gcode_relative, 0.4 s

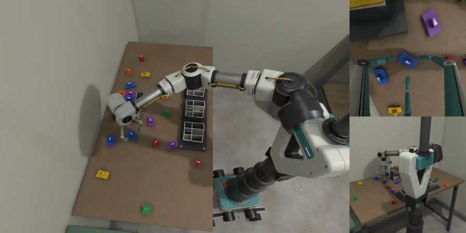R 699 -326 920, -1 0 -100, -61 79 1, 78, tips 0 -45 199, 39 23 199, -39 23 199. Base. Camera 503 196 1946, -6 -50 -86, -99 12 0

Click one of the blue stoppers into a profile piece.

G91 G1 X0.0 Y-0.1 Z-1.1 A0.0 B0.0 C0.0 S77.6
